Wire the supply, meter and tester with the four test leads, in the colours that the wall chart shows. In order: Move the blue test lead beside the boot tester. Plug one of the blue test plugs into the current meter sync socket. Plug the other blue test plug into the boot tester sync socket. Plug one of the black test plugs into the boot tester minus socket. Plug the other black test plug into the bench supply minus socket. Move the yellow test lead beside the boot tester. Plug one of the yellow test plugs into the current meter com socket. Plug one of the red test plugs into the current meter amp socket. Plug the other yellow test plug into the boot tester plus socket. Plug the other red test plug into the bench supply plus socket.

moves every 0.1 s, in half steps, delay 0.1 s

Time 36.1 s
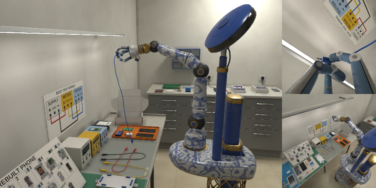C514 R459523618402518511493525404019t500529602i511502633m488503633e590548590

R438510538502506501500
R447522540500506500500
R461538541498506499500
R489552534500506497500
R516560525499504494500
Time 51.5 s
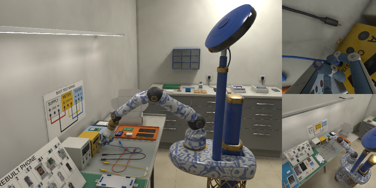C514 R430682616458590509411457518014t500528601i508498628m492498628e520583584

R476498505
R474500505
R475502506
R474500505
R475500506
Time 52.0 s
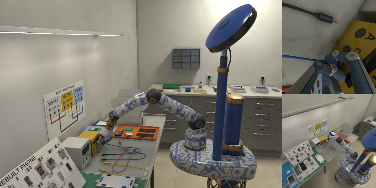C514 R427682616458590509411457518018t500528601i508492625m492492625e518586585

R481500505t500500501
R493500502i491506498
R503500500t500499500
R514500498t500500501m509505496
R519500495i490503496m509503495
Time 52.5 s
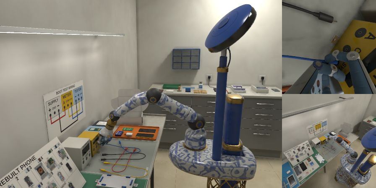C514 R427682616457590509412457518017t500528601i509494626m493494626e519585585

R515502497
Rt500500498
Rt500500498i491499494
Rt500500499i491500495m510499493
Rt500489514i499506505m501506505
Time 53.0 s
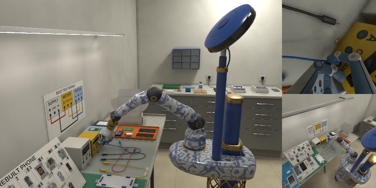C514 R429682616458590509412457518014t500528601i509499628m492498628e520583584

R506498499t500462531i504510506m495510506
R504496498t500459528i509511505m490511505
R503484500500502500500i509511503m490512503
R512468501500508500500t500475510i506509501m494508501
R528460506500522500500t500482506i501501499m500501499
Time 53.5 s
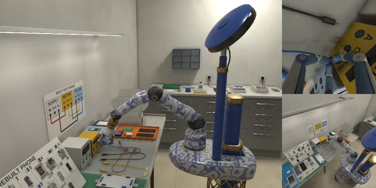C514 R430679616458590509412457519018t500489630i516511634m483511634e521582584

R539454518500538503500t500489503i498497498m502497498e529478449
R548466529502554501500t500501500e523490437
R552480540502564501500t500506499e513504437
R553494546502568501500m501499500e503520440
R550504546502568501500t500503499e494534442
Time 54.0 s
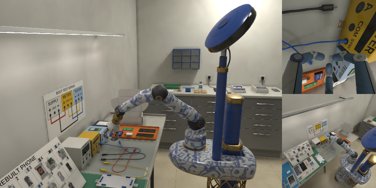C514 R442671623464590526428456554022t500480633i516509632m484510632e527578572

R552512547503568500500
R551516549503566500500
R548524546503558500500
R540534540503546500500
R525538524503528500500
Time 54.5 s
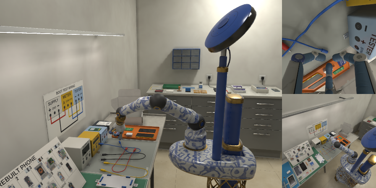C514 R456676636484589542469455584020t500482633i515509632m485509633e524588561

R512536511500514500500
R505524504500504500500
hold
hold
hold
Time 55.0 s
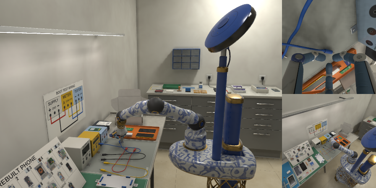C514 R458682638488589544477455586020t500482633i515509632m485509633e520594561

Rt500506504
Rt500513503
Rt500519495
Rt500524485
Rt500523483
Rt500520481
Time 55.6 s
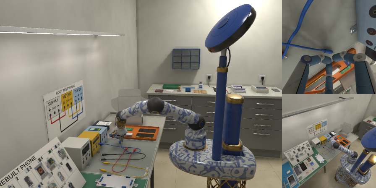C514 R458682638488589544477455586009t500502629i515509632m485509633e521593561

Rt500517480
Rt500512484
hold
hold
R500512493t500501499
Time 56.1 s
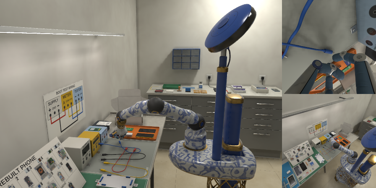C514 R458682638488589544477455586026t500527603i515509632m485509633e521593561

R500524487
R502530484
R504528485
R502524491500498500500
R500520497t500500499
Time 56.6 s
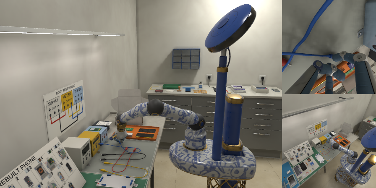C514 R459688635488589544477455586027t500528602i515509632m485509633e520596559

R500514500
R500508500
R500504500
hold
Rt500500501
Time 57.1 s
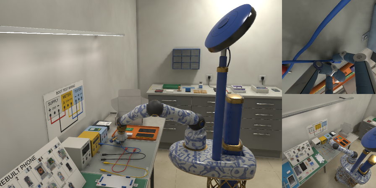C514 R459691635488589544476455586027t500528601i515509632m485509633e519597559

hold
Rt500500501
Ri492495502m508495502
Ri489493496m511493496
Rt500500499i488493494m512493494
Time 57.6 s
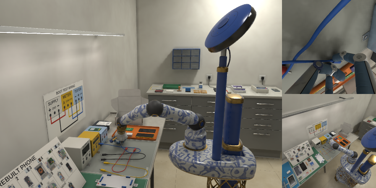C514 R458691635488589544476455586025t500528602i514509633m486508633e519597559

Ri487492490m513492489
Ri486494489m514494488
Ri485496488m515496487
Ri486499489
Rt500500501m515499489
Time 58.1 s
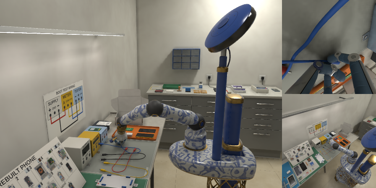C514 R458691635488589544476455586014t500528601i508500630m492500630e519597559

hold
hold
R500482500500494500500
R499464502500484500500
R497454510500464500500
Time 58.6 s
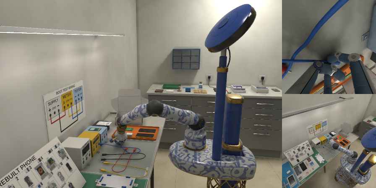C514 R458690635487589544475455586014t500528602i508500629m492500629e520596559

R491456521498446499500e525424557
R486466532498434499500e524420594
R481480541498426499500e523426628
R476492547498422499500
R472498549499424502500
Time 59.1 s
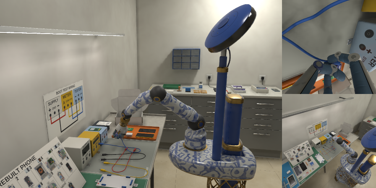C514 R455681641469589532437455563014t500528602i508500629m492500629e525578578

R469502547499432502500
R468504541499442502500
R469510527497462500500
R473514515497480500500
R484510505
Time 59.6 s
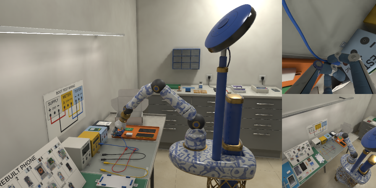C514 R447681651456589511413455521014t500528602i508500629m492500629e528576610

hold
R500500500
hold
hold
R495500504
R489498504
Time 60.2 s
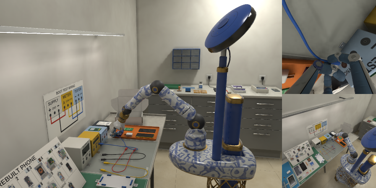C514 R444682652456589509413455518014t500528602i508500629m492500629e527578612

R484498505
R485500503
R488502506
R491502508
R491500506
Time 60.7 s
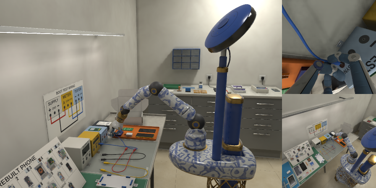C514 R441683653456589509413455518014t500528602i508500629m492500629e525580612

R489498504
R486496505
R484492508
R481494508
R481498505
